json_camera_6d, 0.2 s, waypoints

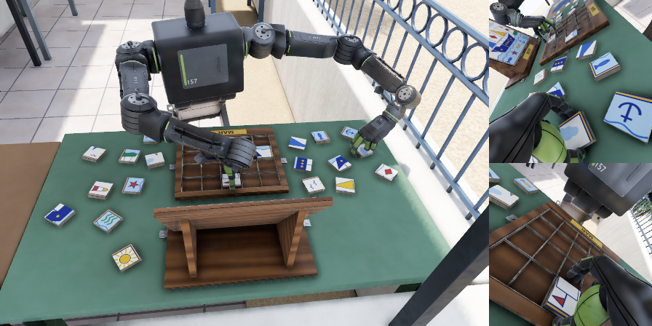R -42 44 1056, -3 72 70, -12 -69 71, 66, tips 15 6 124, 24 87 125, 7 87 126, -10 40 64, -22 40 58. L 416 -49 1198, -3 71 70, 89 -29 34, 51, tips 15 -15 124, 23 -81 125, 6 -81 125, -10 -40 59, -21 -40 53. Base. Camera 793, 3 -72 -70
{"right": {"position": [-0.042, 0.044, 1.056], "rotation": [-0.993, 0.061, -0.105, -0.118, -0.694, 0.710], "gripper": 0.066, "thumb": [0.015, 0.006, 0.124], "index": [0.024, 0.087, 0.125], "middle": [0.007, 0.087, 0.126], "ring": [-0.010, 0.040, 0.064], "little": [-0.022, 0.040, 0.058]}, "left": {"position": [0.416, -0.049, 1.198], "rotation": [-0.448, -0.635, 0.630, 0.894, -0.294, 0.340], "gripper": 0.051, "thumb": [0.015, -0.015, 0.124], "index": [0.023, -0.081, 0.125], "middle": [0.006, -0.081, 0.125], "ring": [-0.010, -0.040, 0.059], "little": [-0.021, -0.040, 0.053]}, "base": [0.000, 0.000, 0.000]}

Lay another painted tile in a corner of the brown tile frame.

{"right": {"position": [-0.042, 0.041, 1.053], "rotation": [-0.993, 0.061, -0.106, -0.118, -0.694, 0.710], "gripper": 0.078, "thumb": [0.015, 0.000, 0.124], "index": [0.024, 0.094, 0.125], "middle": [0.007, 0.094, 0.126], "ring": [-0.010, 0.040, 0.065], "little": [-0.021, 0.040, 0.059]}, "left": {"position": [0.414, -0.052, 1.194], "rotation": [-0.443, -0.643, 0.624, 0.896, -0.289, 0.338], "gripper": 0.036, "thumb": [0.016, -0.036, 0.121], "index": [0.022, -0.069, 0.124], "middle": [0.006, -0.072, 0.123], "ring": [-0.010, -0.041, 0.057], "little": [-0.021, -0.040, 0.053]}, "base": [0.000, 0.000, 0.000]}
